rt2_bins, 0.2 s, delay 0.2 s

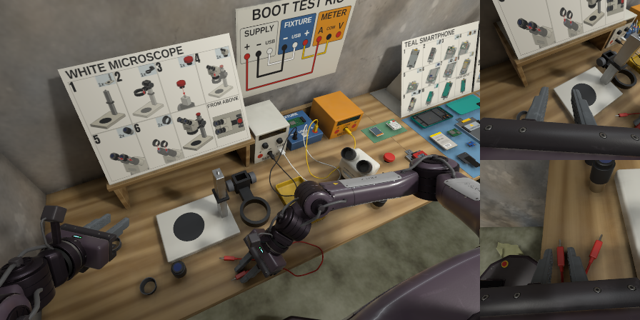R 338 121 19, -7 67 -74, 99 11 0, 22. L 487 361 229, 66 -47 -59, -58 -82 0, 35. Base. Camera 129 204 762, 60 -24 -77, -38 -92 -1

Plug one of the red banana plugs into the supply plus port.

0 128 128 128 128 128 128 255 128 128 128 128 128 128 175 128 128 128
